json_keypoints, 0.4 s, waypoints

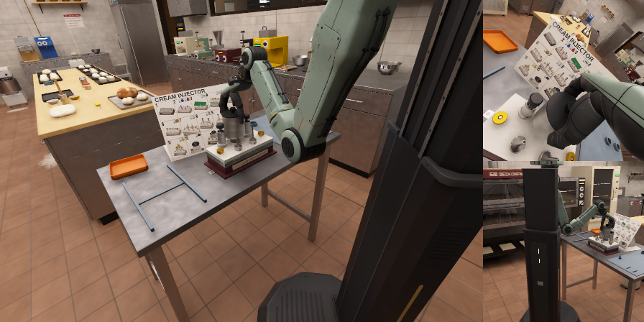R 405 -412 193, 0 0 -100, 75 -67 0, 87, tips 20 2 149, 30 108 150, 8 109 150, -13 49 80. Base. Camera 211 471 535, 16 -83 -53, -99 -15 -6
{"arm": {"points": [404.9, -412.6, 313.2, 365.5, -376.7, 193.1, 445.4, -448.1, 193.3], "thumb": [19.9, 2.4, 148.5], "index": [30.4, 108.0, 149.9], "middle": [7.9, 109.3, 149.8], "ring": [-13.4, 48.6, 79.6]}, "base": [0.0, 0.0, 0.000]}

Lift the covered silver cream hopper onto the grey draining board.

{"arm": {"points": [404.7, -412.6, 313.5, 371.8, -382.6, 193.4, 438.6, -442.3, 193.6], "thumb": [20.8, 25.5, 148.6], "index": [30.4, 97.0, 150.0], "middle": [7.9, 98.7, 148.8], "ring": [-13.4, 48.7, 74.2]}}
